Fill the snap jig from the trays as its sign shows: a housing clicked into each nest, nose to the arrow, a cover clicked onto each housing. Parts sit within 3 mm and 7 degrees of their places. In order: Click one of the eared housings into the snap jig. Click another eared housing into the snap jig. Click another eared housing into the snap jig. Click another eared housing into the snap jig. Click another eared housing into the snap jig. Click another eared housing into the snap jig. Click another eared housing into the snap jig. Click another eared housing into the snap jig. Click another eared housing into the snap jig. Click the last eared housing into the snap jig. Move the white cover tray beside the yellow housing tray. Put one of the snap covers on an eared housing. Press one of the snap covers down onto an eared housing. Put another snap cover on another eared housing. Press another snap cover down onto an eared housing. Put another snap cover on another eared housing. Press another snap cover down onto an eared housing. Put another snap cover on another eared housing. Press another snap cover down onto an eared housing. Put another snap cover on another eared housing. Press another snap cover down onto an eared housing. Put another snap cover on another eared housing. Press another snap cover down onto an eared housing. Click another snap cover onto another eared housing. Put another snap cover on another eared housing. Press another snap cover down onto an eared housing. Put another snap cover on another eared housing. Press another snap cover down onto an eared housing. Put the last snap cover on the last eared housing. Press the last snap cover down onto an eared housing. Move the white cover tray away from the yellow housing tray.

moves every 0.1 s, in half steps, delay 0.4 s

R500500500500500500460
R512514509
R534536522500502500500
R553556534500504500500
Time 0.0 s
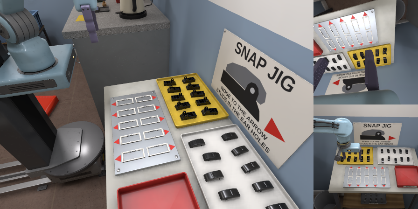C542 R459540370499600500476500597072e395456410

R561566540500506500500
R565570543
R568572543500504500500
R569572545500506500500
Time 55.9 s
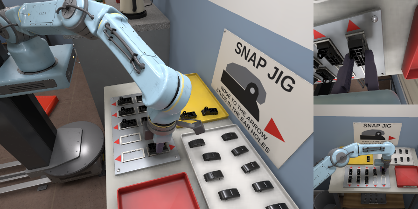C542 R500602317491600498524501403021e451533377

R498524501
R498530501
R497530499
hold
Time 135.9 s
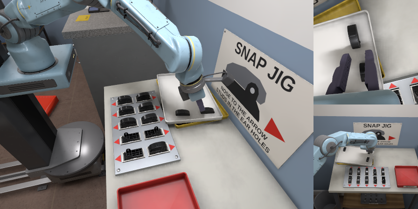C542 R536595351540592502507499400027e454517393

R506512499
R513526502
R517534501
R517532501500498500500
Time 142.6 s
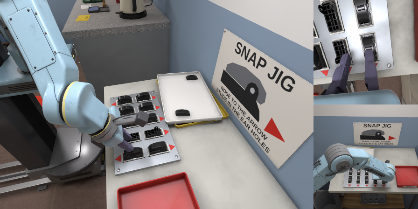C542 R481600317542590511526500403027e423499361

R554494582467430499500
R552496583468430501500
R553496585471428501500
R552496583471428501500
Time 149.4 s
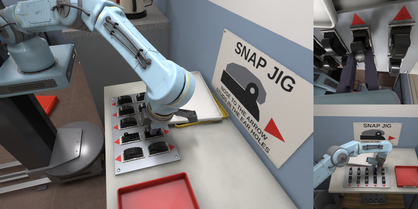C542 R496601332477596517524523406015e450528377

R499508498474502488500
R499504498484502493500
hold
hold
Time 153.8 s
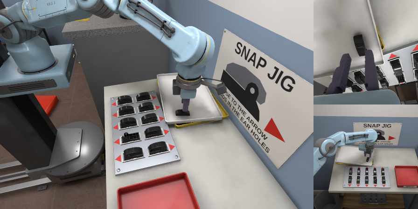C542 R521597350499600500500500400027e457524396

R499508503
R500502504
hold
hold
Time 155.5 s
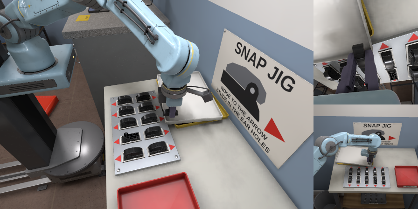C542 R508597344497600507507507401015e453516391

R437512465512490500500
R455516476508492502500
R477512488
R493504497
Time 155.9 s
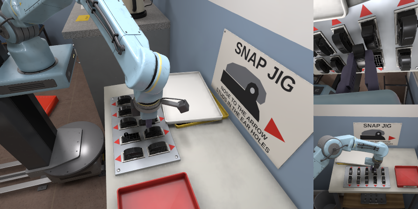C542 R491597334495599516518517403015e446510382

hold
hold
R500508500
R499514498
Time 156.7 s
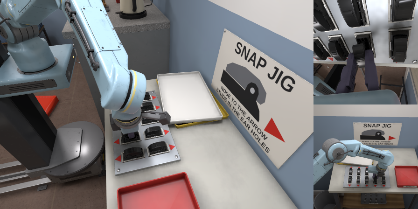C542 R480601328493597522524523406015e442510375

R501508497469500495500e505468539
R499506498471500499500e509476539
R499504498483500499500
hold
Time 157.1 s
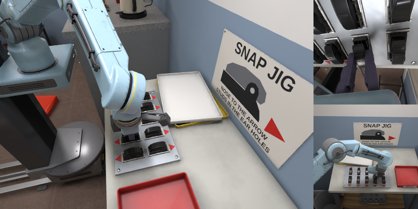C542 R480602328495599516524517404015e443510376

hold
hold
R502500499500498500511
hold
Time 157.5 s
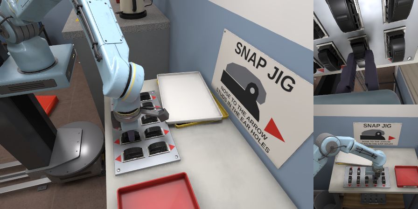C542 R480603328497600500524501403015e444505383

hold
hold
R500492500
R501476497
R488472503
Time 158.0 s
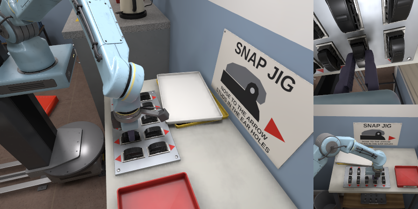C542 R480603327497600500524501403022e444505383

R465486516500500496500
R463504520
R486514511
R504520502
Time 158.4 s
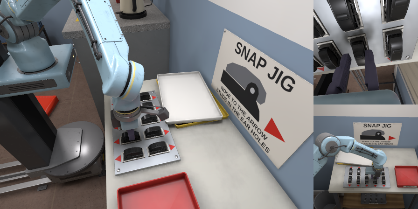C542 R480601327497600500524501403027e444504384

R503524501
R503528501
R503528501
hold
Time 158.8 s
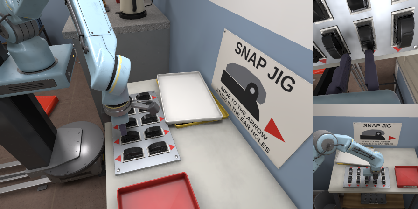C542 R475600330499600500524500403027e441498385

hold
R503504501501500502486
R503486505500500500500
R512480532500502496500
R522484564502504492500
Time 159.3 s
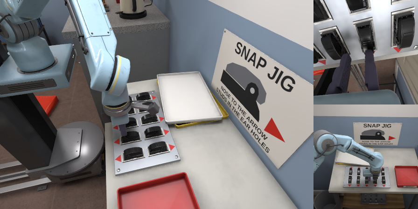C542 R475600330499600499524499403027e441499385

R534494587501504490500
R536496595501504490500
R536494600503504489500
R536494600503504489500
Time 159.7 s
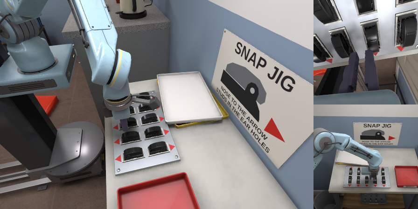C542 R476597335501600499523499403013e441496388

R537494601503504489500
R537496601503504489500
R538496598503506489500
R536496600503506489500
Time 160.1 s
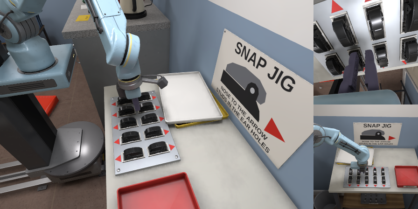C542 R484596355509600501520499402013e441490399

R536496600503504489500e494486545
R535494598503504489500
R537494597503504489500
R538496598503504489500
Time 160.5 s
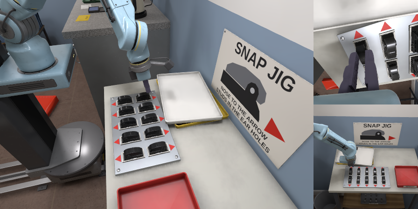C542 R492595377517598502516499401013e441486411

R533496585501504490500
R523496566502502492500
R513498537
hold
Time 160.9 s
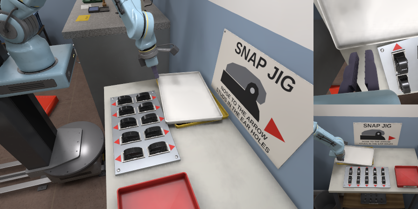C542 R500594398525597503513499401013e440483422

R502500499500500500500
hold
R500502500
R504516500
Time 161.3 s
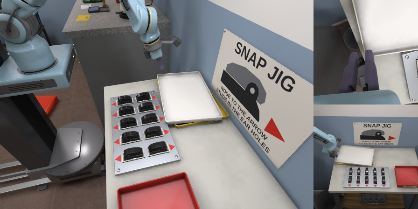C542 R504594410530595503511500401013e440483430

R509528499
R512536500500502500500
R510536501
R507530500
R505520501500500500487
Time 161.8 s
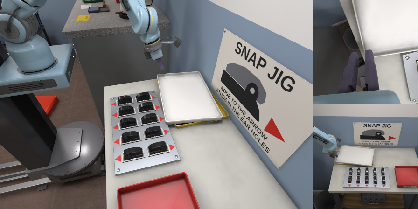C542 R505595410530595503511500401013e440484430

R503508505
R500502507
R499500503
hold
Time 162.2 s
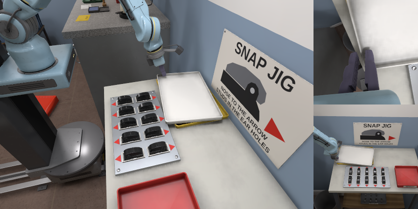C542 R507602410530595503510500401013e445489428

hold
hold
hold
R499500503
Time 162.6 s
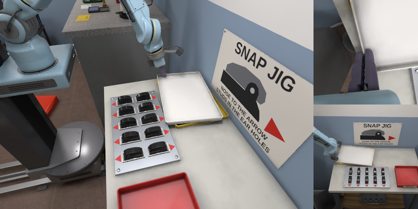C542 R507603411530595503511500401002e445490429

hold
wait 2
R500486500
R502474499
R503470489
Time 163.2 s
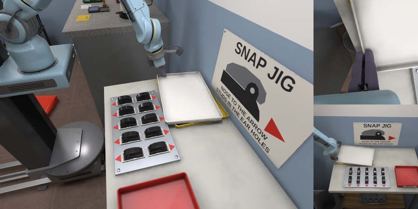C542 R507603411530595503511500401002e445490429

R504476476497498499500
R508484455496494498500
R512492439496494498500
R513498425497494499500
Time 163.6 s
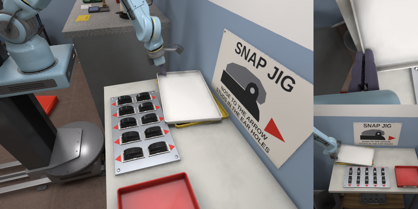C542 R507601411529595504511501401002e444489430

R515500416499492498500e508516435
R516500414498492497500
R516498414496494498500
R518498417497496499500
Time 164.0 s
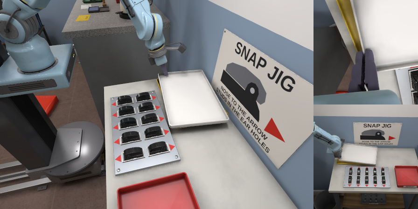C542 R509598403530595504514500401002e444488425

R520498413497496499500
R522498412
R521498415
R521500415
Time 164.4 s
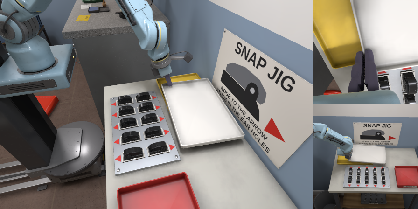C542 R512598385529595506520500402002e446492412

R523498414
R524498416
R523498414
R522498419
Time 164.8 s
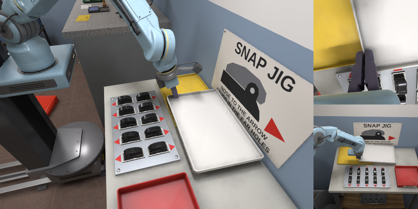C542 R517598366529596506521500402002e449500402

R520500425
R515506444
R510516459
R507528477
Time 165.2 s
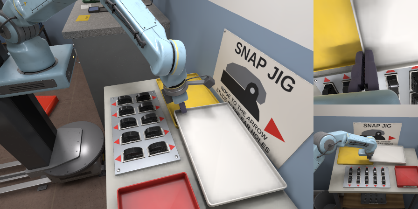C542 R521598348529596506521500402002e451511391

R504538488
R503536498
R502526499
R498514501
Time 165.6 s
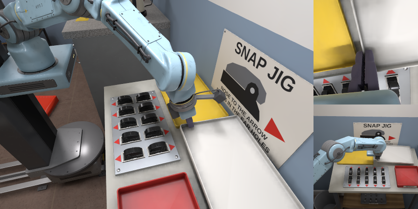C542 R525600336529596506521500402002e451522382

hold
R500500500503500501500
hold
hold
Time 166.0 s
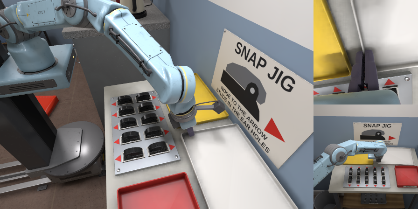C542 R525607334530595505521499402002e452528380

R500502500500500500510
R500502500500500500507
hold
hold
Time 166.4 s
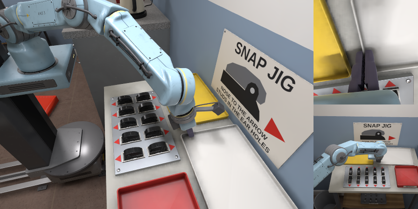C542 R525608334529595506521500402002e452529380

R500498500
R501486497
R500470496
R493452500500500504500
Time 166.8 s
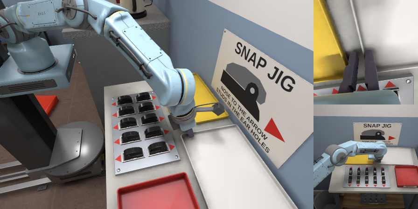C542 R525608334529595506521500402013e452529380

R486438511498498508527
R473432525496498516500
R460428538496498524500
R451432543493498527500
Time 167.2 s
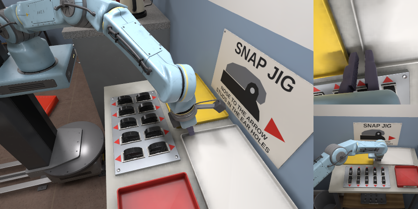C542 R525604334529595506521500402013e452527380

R448436545493498527500
R455446541495498526500
R465458530496498521500
R480478517498500513500
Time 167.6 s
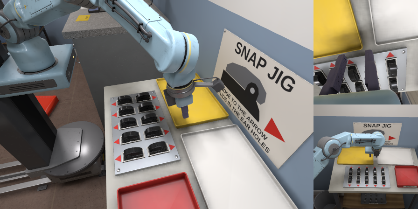C542 R519589339516599504523500403040e451516386

hold
hold
hold
hold
